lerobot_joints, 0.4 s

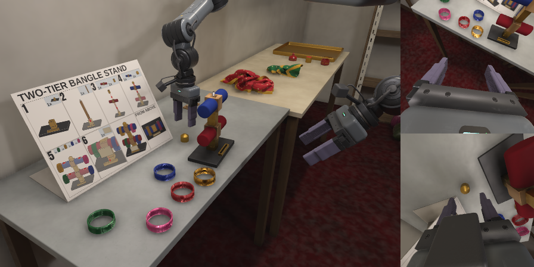R joints 64 14 -86 55 -71 -19 -70, 554 -103 84, 3 3 -100, -29 96 2, 58. L joints -21 61 -4 113 -34 -9 -133, 431 321 163, 56 -45 -69, -64 -77 -2, 88. Torso joints 576. Base. Camera 960 745 532, -42 -77 -47, -88 48 1
{"right_j1.pos": 64.0, "right_j2.pos": 13.5, "right_j3.pos": -85.6, "right_j4.pos": 54.9, "right_j5.pos": -70.7, "right_j6.pos": -19.0, "right_j7.pos": -69.9, "right_grip.pos": 61, "left_j1.pos": -21.1, "left_j2.pos": 60.8, "left_j3.pos": -4.3, "left_j4.pos": 112.8, "left_j5.pos": -33.5, "left_j6.pos": -8.6, "left_j7.pos": -133.2, "left_grip.pos": 94, "t1.pos": 576.5, "forward.pos": 0.0, "left.pos": 0.0, "turn_left.pos": 0.0}

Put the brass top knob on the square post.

{"right_j1.pos": 63.2, "right_j2.pos": 10.0, "right_j3.pos": -87.0, "right_j4.pos": 47.2, "right_j5.pos": -69.7, "right_j6.pos": -17.9, "right_j7.pos": -71.8, "right_grip.pos": 61, "left_j1.pos": -21.1, "left_j2.pos": 60.9, "left_j3.pos": -4.3, "left_j4.pos": 112.7, "left_j5.pos": -33.5, "left_j6.pos": -8.5, "left_j7.pos": -133.2, "left_grip.pos": 94, "t1.pos": 576.5, "forward.pos": -0.2, "left.pos": 0.0, "turn_left.pos": 0.0}
